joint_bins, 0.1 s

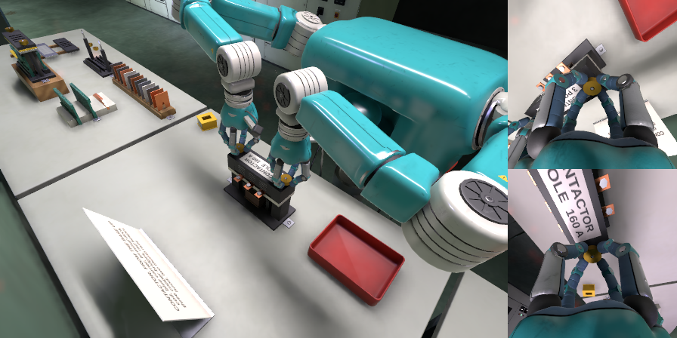R joints 99 55 -82 120 104 -82 140, 366 -143 149, 0 -1 -100, 56 -83 1, 24, tips 0 -18 123, 19 0 123, 0 19 123, -18 0 124. L joints 90 26 -65 107 -86 97 -157, 345 8 147, 0 0 -100, -24 97 0, 23, tips 0 17 124, 18 0 123, 0 -19 123, -18 0 124. Torso joints 455. Base. Camera 670 289 588, -45 -55 -70, -79 61 3

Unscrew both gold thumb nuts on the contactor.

125 127 132 128 126 125 84 14 128 132 126 122 128 125 128 123 125 134 128 125 129 129 127 130 127 126 172 14 128 131 127 129 128 128 128 127 127 128 128 128 128 128 128 128
